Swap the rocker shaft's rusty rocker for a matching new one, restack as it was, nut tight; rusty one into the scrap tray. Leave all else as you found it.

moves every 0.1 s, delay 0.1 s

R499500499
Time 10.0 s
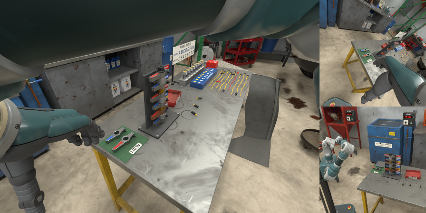C533 R462552284500600499500501600096t515488623i521606624m504606625r487607622l472604602e541495284

R499499499
R499495499e500495500
R500489499e500489500
R500484499e500484501
R499481499e500481501
R499477499e500479500
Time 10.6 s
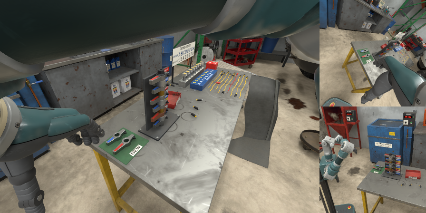C533 R462552284500600499500501600096t515488623i521606624m504606625r487607622l472604602e541494284

R499473498e501478499
R499475498e501478499
R500479499e500479500
R500480499e500479501
R499479499e500479501
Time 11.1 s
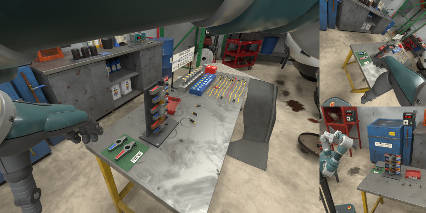C533 R462550284500600499500501600096t515488623i521606624m504606625r487607622l472604602e541493283

R499478499e500479500
R499478499e500479500
R499479499e500479500
R499480499e500479500
R500481499e500480501
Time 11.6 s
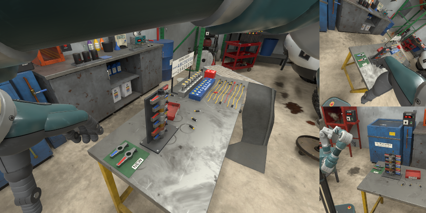C533 R462550284500600499500501600096t515488623i521606624m504606625r487607622l472604602e541493283

R500480498e500480501
R499479499e500479500
R499479499e500479500
R499478499e500479500
R499479498e500479501
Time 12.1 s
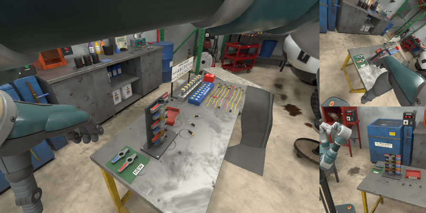C533 R462550284500600499500501600096t515488623i521606624m504606625r487607622l472604602e541495283

R499479498e500479500
R499480499e500480500
R499480499e500480500
R500481499e500480501
R500483499e500480502
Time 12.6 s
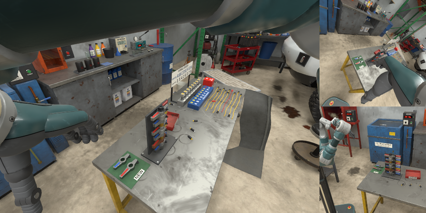C533 R462550284500600499500501600096t515488623i521606624m504606625r487607622l472604602e541493283

R499488499e499484502
R499494499e499491501
R499498498
hold
hold
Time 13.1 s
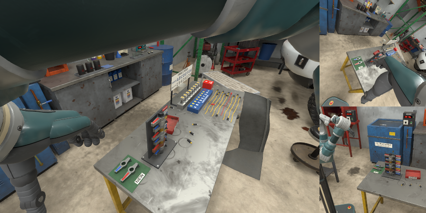C533 R462552284500600499500501600096t515488623i521606624m504606625r487607622l472604602e540495284

R499499499
hold
B501502498
B503508491
B507519481
B512529470
B516539461
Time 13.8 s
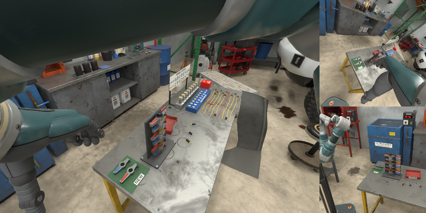C533 R461552284500600499500501600096t515488623i521606624m504606625r487607622l472604602e537495284

B519546453
B521552447
B523555443
B525557441
B525557441
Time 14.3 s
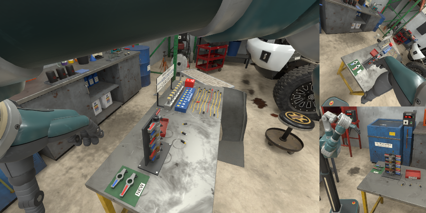C533 R462552284500600499500501600096t515488623i521606624m504606625r487607622l472604602e539495284

B524555442
B522551446
B520546451
B516539459
B512531467
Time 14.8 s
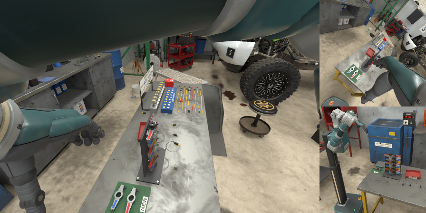C533 R462552284501600499500501600096t515488623i521606624m504606625r487607622l472604602e540495284

B508522478
B504511488
hold
hold
hold
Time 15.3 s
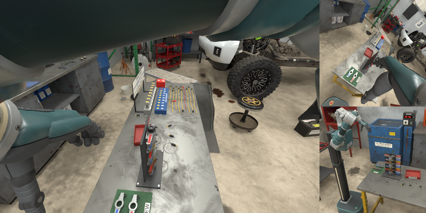C533 R462552284500600499500501600096t515488623i521606624m504606625r487607622l472604602e541495283

hold
hold
B500500500
Rr500499500
Ri501500500m501500500r500480501l501492504
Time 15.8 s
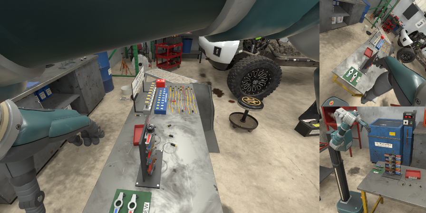C533 R462552284500600499500501600096t515488623i521606624m504606625r487606622l472604602e541495284

Ri502500500m502500500r501448487l503463506
Ri502500500r502438457l507439486
Rr502459447l506447460
Rr502486461l505474456
Rr501499487l501496474
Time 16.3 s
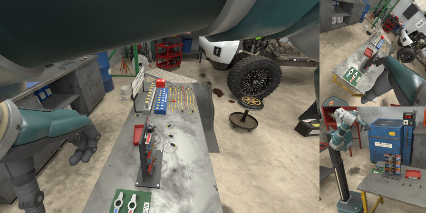C533 R462552284500600499500501600096t515488623i523606624m506606625r490540571l479538572e541495284

Rr500500498
R500500500500501500500t500502501i500494501m500497500r500500497l500501495
R502503506500504500500t500508501i500489501m500492500l500500496
R505506514500509500500t500511501i501486501m500488500
R509510526500516500500t500512501i501488500m500488500
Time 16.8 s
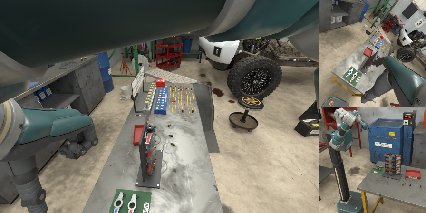C533 R463553287500600499507501600086t515495624i523594626m506599625r490540566l479539560e541495284

R512514536500522500500t500512500i500489500m500488500
R514517541500525500500t500512500i500489500m500488500
R515518543501526500500t500512500i500489500m501488500
R515517543501526499500t500511500i500495500m501489500
R515517543500527499500t500504500i500496500m500495500e493509509
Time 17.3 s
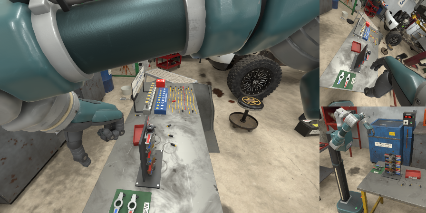C533 R471562309500600499550501587051t515513625i524578626m507580625r490540566l479539560e540500289

R515517543500527500500t500503500m500497500
R516517543501526500500
R516518543501526500500t500509499i499495499m500494499r500501498l500501498
R516518543501527500500t500501500i500499500m500499500r500501500l500500499
R515517543501527500500t499500500i500501500r500500501
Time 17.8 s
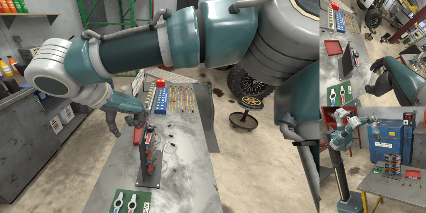C533 R479571331499600499583501556040t515519624i523574625m506574625r490540565l479539559e536508296

R515517543501526499500t500497500l500500501e489531522
R515517543500526499500t500499500e492543527
R516519542500526500500e490546525
R514523538501524500500
R512525531501519500500
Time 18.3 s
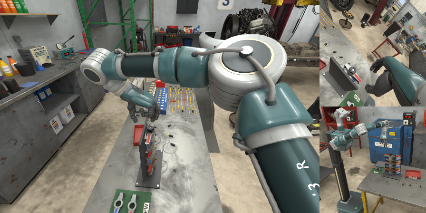C533 R488582356500600499600500507044t515517624i524576625m506576625r490540566l478539560e530527307

R506523518501512500500
R502519507
R500511500501501500500
hold
R500500499
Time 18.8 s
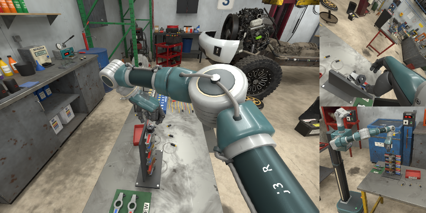C533 R490590361500600500600500495044t515517624i524576625m506576625r490540566l478539560e527534309

hold
hold
hold
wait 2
R499499497
hold
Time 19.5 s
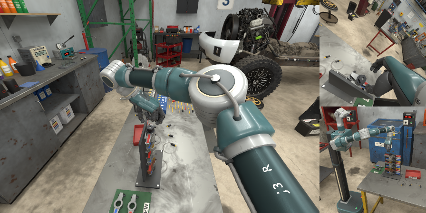C533 R490590361500600500600500496044t515517624i524576625m506576625r490540566l478539560e527534309

hold
hold
R500501499500497500500t500501500i500499500m500499500e502505502
R499504500500492500500e505506503
R499507501500486499500
R499509503501481499500
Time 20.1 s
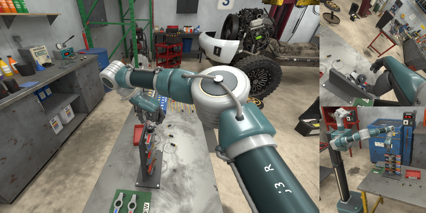C533 R490592362500600499600500507042t515518624i524575625m506575625r490540566l478539560e529535310

R499510504501479500500
R498510503500479500500
R499510502500483500500
R499510501500488500500
R499511501500494500500
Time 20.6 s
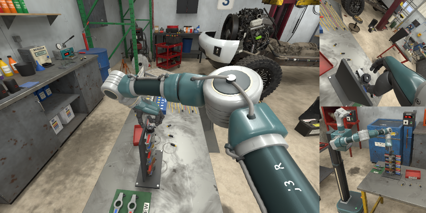C533 R489597364500600500593500537042t515518624i524575625m506575625r490540566l478539560e536536311

R499512499
R499508499
R499502499
hold
hold
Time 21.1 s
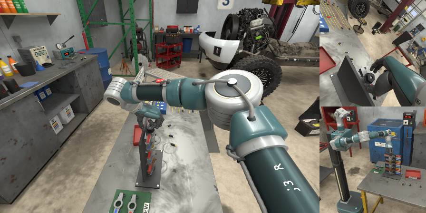C533 R489601364500600500591500540042t515518624i524575625m506575625r490540566l478539560e536537311

Rt500505500i500495500m500495500
hold
Ri500495500m500495500
Rt500504500i500495500m500495500
Rt500504500i500495500m500495500
Rt500504500i500495500m500495500
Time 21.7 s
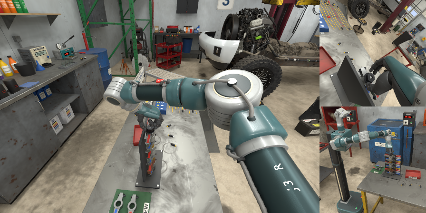C533 R489601364500600500591500540029t515524624i524568625m506568625r490540566l478539560e536537311

Rt500504500i500497500m500499500
Rt500504500i500500499
Rt500508498i499495499m500495498r500500499
Rt502524492i498487496m499487495r500500497l501500498
Rt504537484i497479493m499480491
Rt505539481i497478492m499479490r500500497l501500497
R499499498500497500500t505540480i497477491m499478489r500500497
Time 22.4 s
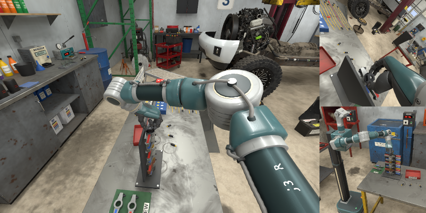C533 R489601364500600500591500540021t515529624i523565625m507565625r490540563l479539557e536537311

R499499499500491500500m498478490r500500497l501500498
R499499499501487500500r500500497l500500498
R499499499501485500500m498479490r500500497l500500498e510493498
R499499498500484500500
R500499498500484500500r500501497l500501498
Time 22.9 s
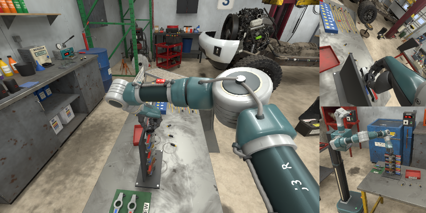C533 R489601364500600500580500560018t518530624i524564625m504564625r491540559l479539554e541534310

R500499499500484500500t500532486i497482493m501483492l500501498
R499499499500484500500t498531487i497483494l500501498
R499499499500482500500t497535484i497481493m500483492r499501499l500501498
R499499499500478500500t497538481i497479492m500481491
R499499499500472500500t495538481r499501499l500501499e524497496
